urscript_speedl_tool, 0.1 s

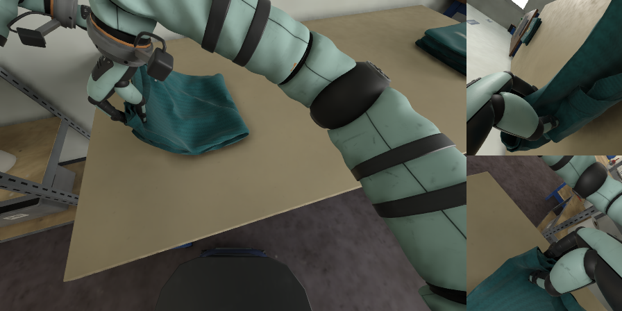R -179 221 201, 5 100 8, -96 7 -28, 2, tips 15 33 103, 18 47 105, 4 47 105. L -232 221 392, 14 97 18, -95 18 -25, 2, tips 14 -33 103, 18 -48 105, 4 -47 105. Base. Head 0 40. Camera 359, 0 87 49, 100 0 0

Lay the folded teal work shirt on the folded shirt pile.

speedl(in_tool([-0.004, -0.015, -0.021, -0.02, -0.01, 0.00]), a=5) # right
rq_move(254) # right
set_thumb([0.000, 0.000, 0.000]) # right
set_index([0.000, 0.000, 0.000]) # right
set_middle([0.000, 0.000, 0.000]) # right
speedl(in_tool([-0.003, -0.012, -0.022, -0.06, -0.07, -0.02]), a=5) # left
rq_move(255) # left
set_thumb([0.000, 0.000, 0.000]) # left
set_index([0.000, 0.000, 0.000]) # left
set_middle([0.000, 0.000, 0.000]) # left
set_base([0.000, 0.000, 0.00])
set_head([0.00, 0.00])
